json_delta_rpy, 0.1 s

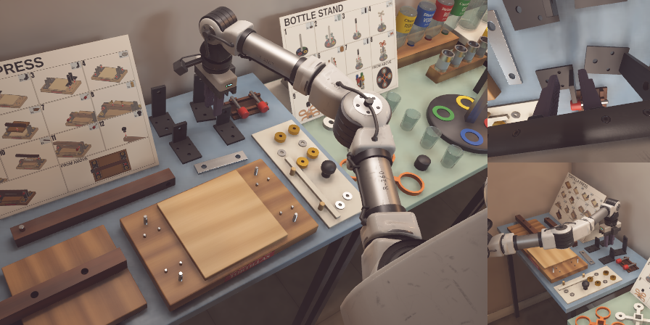R 895 -62 878, -1 -1 -100, 100 7 -1, 28. Base. Camera 145 398 1666, 53 -41 -74, -50 -86 12

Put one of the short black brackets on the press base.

{"arm": {"position": {"x": 0.2, "y": -9.9, "z": 2.8}, "rotation": {"roll": 0.4, "pitch": -0.2, "yaw": -0.5}}}
